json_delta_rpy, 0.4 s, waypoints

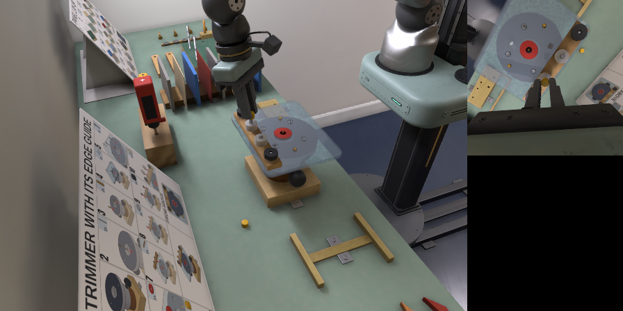R 611 198 199, -13 16 -98, 77 64 0, 14. Base. Camera 837 805 641, -22 -72 -66, -94 33 -5

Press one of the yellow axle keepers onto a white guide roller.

{"arm": {"position": {"x": 0.5, "y": -1.0, "z": -5.3}, "grip": 0.00}, "base": {"forward": 0.1, "left": 0.0, "turn_left": 0.0}}
